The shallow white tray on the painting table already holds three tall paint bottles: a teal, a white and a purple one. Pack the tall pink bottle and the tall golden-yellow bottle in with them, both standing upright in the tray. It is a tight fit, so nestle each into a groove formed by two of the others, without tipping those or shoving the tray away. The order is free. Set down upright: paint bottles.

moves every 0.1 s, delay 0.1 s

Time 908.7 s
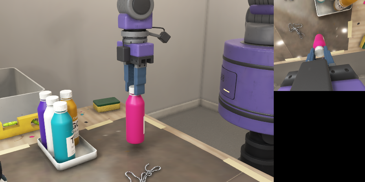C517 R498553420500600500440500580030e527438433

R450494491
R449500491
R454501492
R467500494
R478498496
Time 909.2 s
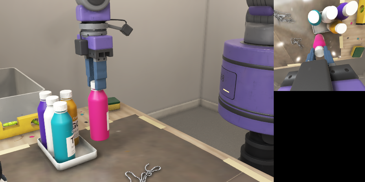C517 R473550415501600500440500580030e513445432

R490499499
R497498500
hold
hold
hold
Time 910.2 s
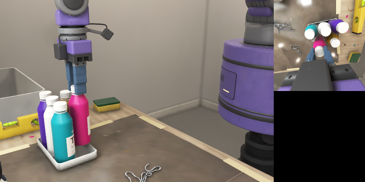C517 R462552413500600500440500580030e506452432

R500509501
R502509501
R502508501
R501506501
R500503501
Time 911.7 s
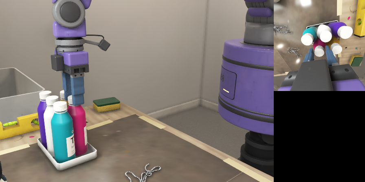C517 R460558413500600499440501580041e504458431

R502462501500500500540
R501456501500500500540
R501456501500500500540
R501462501500500500533
R501471501
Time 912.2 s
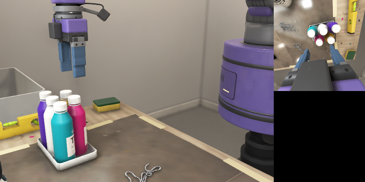C517 R461538413500600499440500580074e508445433

R500482501
hold
R501498501
hold
hold
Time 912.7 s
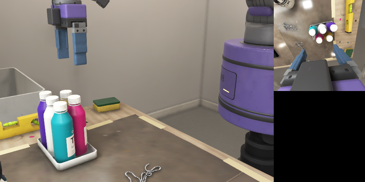C517 R460532413500600499440500580094e510441434

hold
hold
hold
hold
hold
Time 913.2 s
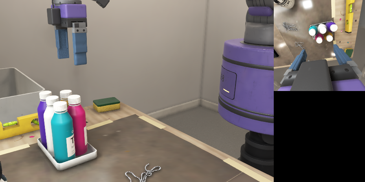C517 R460532413500600499440500580094e510441434

done
